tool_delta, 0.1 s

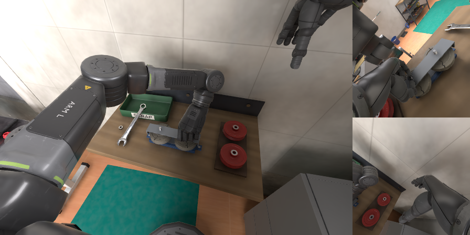R 247 152 342, 0 100 0, 24 0 97, 96, tips 15 -12 123, 21 106 124, 4 106 125, -13 107 122, -28 104 102. L 31 475 345, 0 100 0, 55 0 83, 5, tips 18 -32 106, 18 -61 108, 6 -44 73, -10 -40 66, -22 -39 59. Base. Head 14 46. Camera 1415, -2 73 68, 100 2 0

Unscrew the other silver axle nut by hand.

R500500500 L501500500500500476495t500496498i501507497m500500498r500500497l501500497 B500500500
